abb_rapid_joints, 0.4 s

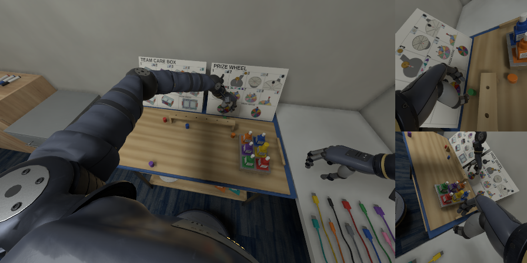R joints 107 83 -115 122 100 -47 -21, 430 -279 193, 0 0 -100, 58 81 0, 32, tips 15 23 125, 24 71 126, 7 70 125, -10 41 66, -22 39 59. L joints 86 21 -109 58 105 -34 -12, 698 90 95, 0 0 -100, -73 68 0, 35, tips 15 -22 124, 24 -72 125, 6 -72 126, -10 -40 66, -21 -39 59. Torso joints 722. Base. Head 23 53. Camera 119 29 626, 56 24 -79, 39 -92 0
T_ROB_R: MoveAbsJ [107.3,82.5,-115.3,121.8,100.3,-46.8,-21.4], vmax, fine, tool0;
T_ROB_R: g_MoveTo 32.0;
T_ROB_R: Set_thumb [15.2,23.3,124.6];
T_ROB_R: Set_index [23.7,70.6,125.9];
T_ROB_R: Set_middle [6.6,70.2,125.5];
T_ROB_R: Set_ring [-9.8,40.5,65.8];
T_ROB_R: Set_little [-21.5,39.2,59.3];
T_ROB_L: MoveAbsJ [85.7,21.3,-109.3,57.9,105.4,-33.8,-11.6], vmax, fine, tool0;
T_ROB_L: g_MoveTo 34.8;
T_ROB_L: Set_thumb [15.1,-22.1,123.8];
T_ROB_L: Set_index [23.6,-71.9,125.1];
T_ROB_L: Set_middle [6.3,-71.9,125.6];
T_ROB_L: Set_ring [-10.2,-40.0,66.0];
T_ROB_L: Set_little [-21.4,-38.9,59.4];
Set_torso [722.2];
Set_base [0.0,0.0,0.0];
Set_head [22.9,52.6];

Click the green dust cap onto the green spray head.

T_ROB_R: g_MoveTo 31.9;
T_ROB_R: Set_thumb [14.5,23.5,124.6];
T_ROB_R: Set_ring [-9.8,40.6,65.1];
T_ROB_R: Set_little [-21.3,39.2,59.3];
T_ROB_L: MoveAbsJ [84.1,20.9,-108.9,56.3,105.0,-32.7,-12.0], vmax, fine, tool0;
T_ROB_L: g_MoveTo 34.9;
T_ROB_L: Set_thumb [15.3,-22.0,123.8];
T_ROB_L: Set_index [23.5,-72.0,125.0];
T_ROB_L: Set_middle [6.2,-71.8,125.7];
T_ROB_L: Set_ring [-10.3,-40.1,65.4];
T_ROB_L: Set_little [-21.0,-39.0,59.4];
Set_base [-0.1,0.0,0.0];
